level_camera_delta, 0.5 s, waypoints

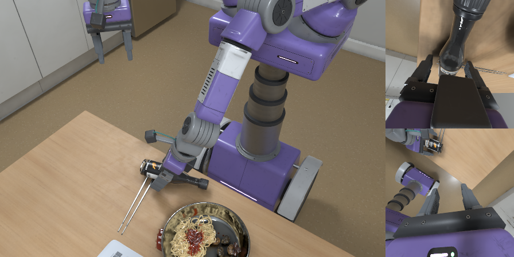R -180 448 693, 0 100 0, -98 0 -21, 54. L -81 750 581, -45 88 14, -30 0 -95, 80. Camera 772, 0 71 71, 100 0 0

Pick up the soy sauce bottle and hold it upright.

R499501500500498500500 L500500500500500499452
